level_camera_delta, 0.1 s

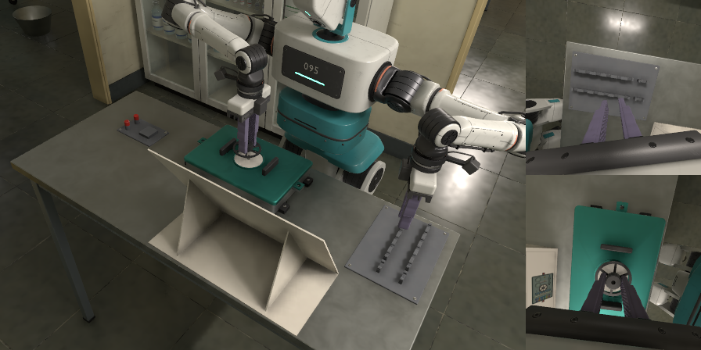R -3 762 992, -1 100 1, 56 0 83, 31. L 369 752 722, 0 100 0, -27 0 -96, 23. Base. Camera 1714, 3 66 75, 100 -5 0

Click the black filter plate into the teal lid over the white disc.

R505511495499500499469 L499500500500500500500 B500500500
